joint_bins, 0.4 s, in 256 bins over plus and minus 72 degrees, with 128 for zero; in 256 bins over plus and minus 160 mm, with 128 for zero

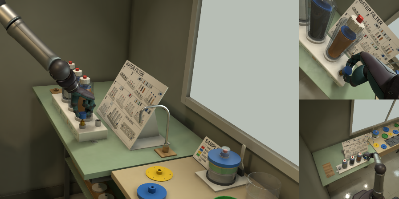R joints 19 33 -18 97 62 41 -91, 553 -199 113, 0 0 -100, 97 25 0, 27, tips 15 27 124, 24 69 125, 6 69 125, -10 43 55, -22 42 51. Torso joints 626. Base. Camera 90 -1597 744, 46 82 -35, 89 -46 8

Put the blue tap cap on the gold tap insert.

128 128 129 129 129 127 127 32 128 128 128 128 128 128 128 128 128 128 128 128 128 128 128 128 128 128 128
